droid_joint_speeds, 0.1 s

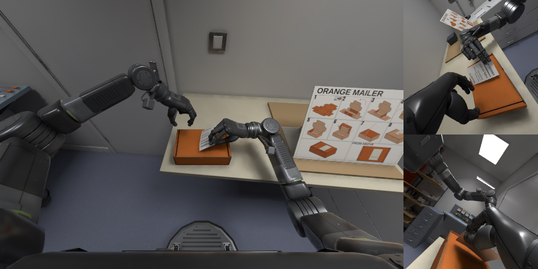R joints 24 18 -15 88 113 -82 -71, 405 -39 1007, -12 81 -57, -3 57 82, 0, tips 17 37 124, 23 48 125, 6 48 124, -10 43 56, -22 42 51. L joints 78 37 -73 92 97 -68 -29, 480 80 1033, -1 2 -100, -17 98 2, 41, tips 15 -19 124, 23 -75 125, 6 -75 126, -10 -40 66, -22 -39 60. Torso joints 359. Base. Camera 73 1 1447, 64 0 -77, 0 -100 0

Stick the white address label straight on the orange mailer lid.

[-0.07, -0.02, 0.00, -0.17, -0.01, -0.07, -0.22, 1.00, 0.000, 0.000, 0.000, 0.000, 0.000, 0.000, 0.000, 0.000, 0.000, 0.000, 0.000, 0.000, 0.000, 0.000, 0.000, 0.00, 0.00, 0.00, 0.00, 0.00, 0.00, 0.00, 0.57, 0.000, 0.000, 0.000, 0.000, 0.000, 0.000, 0.000, 0.000, 0.000, 0.000, 0.000, 0.000, 0.000, 0.000, 0.000, 0.000, 0.000, 0.000, 0.00]
